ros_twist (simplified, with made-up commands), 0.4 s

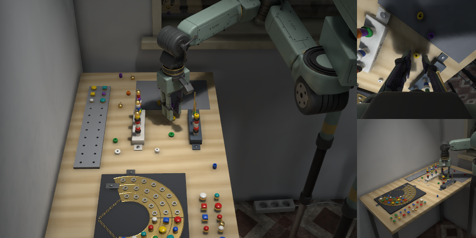R 616 -130 838, 0 0 -100, -83 -56 0, 27. Camera 652 953 1731, -4 -76 -65, -100 3 2

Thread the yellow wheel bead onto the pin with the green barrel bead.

twist: {linear: {x: 0.003, y: 0.000, z: -0.040}, angular: {x: 0.00, y: 0.00, z: 0.00}}
gripper: {position: 0.027}
